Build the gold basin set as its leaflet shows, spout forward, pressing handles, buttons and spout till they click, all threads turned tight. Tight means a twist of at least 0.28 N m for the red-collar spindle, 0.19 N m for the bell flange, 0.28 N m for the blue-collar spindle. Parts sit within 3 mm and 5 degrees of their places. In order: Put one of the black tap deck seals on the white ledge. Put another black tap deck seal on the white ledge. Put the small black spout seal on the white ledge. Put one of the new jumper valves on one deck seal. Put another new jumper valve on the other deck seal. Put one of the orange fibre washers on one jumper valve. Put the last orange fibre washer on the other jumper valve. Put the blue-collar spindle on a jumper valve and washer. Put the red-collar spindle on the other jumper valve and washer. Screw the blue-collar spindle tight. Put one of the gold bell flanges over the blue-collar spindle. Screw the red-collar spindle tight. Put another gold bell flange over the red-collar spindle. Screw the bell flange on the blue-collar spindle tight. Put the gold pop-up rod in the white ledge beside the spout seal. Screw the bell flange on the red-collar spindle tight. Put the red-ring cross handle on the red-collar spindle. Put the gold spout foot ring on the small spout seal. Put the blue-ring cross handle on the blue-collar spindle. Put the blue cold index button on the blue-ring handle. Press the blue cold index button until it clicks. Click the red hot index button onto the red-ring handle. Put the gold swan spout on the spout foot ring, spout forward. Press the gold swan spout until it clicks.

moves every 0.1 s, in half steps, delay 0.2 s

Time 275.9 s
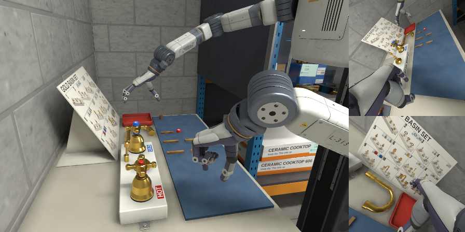C520 R464572488501600498402501480096t515472614i521621614m504622615r488623612l471618591e548490540 L523571358500600500567500426022t515479625i515427625m506457574r490460566l479461560e613548333

R495562442
R496566435
R497566438
R497554446
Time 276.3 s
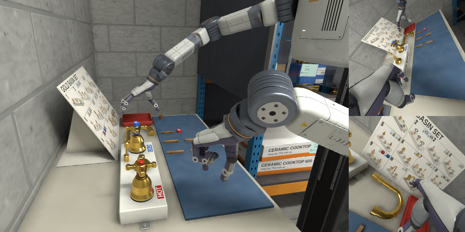C520 R464584477502600498402501480096t515472614i521621614m504622615r488623612l471618591e542497532 L523571358500600500567500426022t515479625i515427625m506457574r490460566l479461560e613548333

R499542459
R500524476
hold
hold
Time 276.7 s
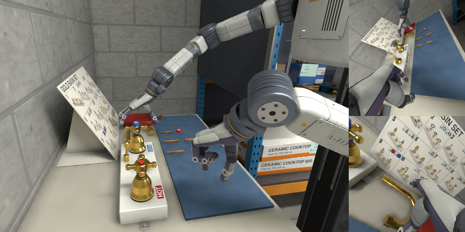C520 R464593468502600498402501480096t515472614i521621614m504622615r488623612l471618591e540504524 L523571358500600500567500426022t515479625i515427625m506457574r490460566l479461560e613548333

hold
R499484516
R500466533
R501446552
R503436562
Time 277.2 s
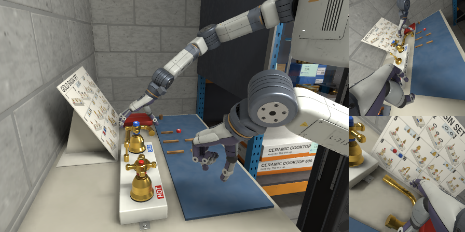C520 R464592469502600498402501480096t515472614i521621614m504622615r488623612l471618591e540503525 L523571358500600500567500426022t515479625i515427625m506457574r490460566l479461560e613548333

R504432568e526448552
R503436562
R503446554
R502458540
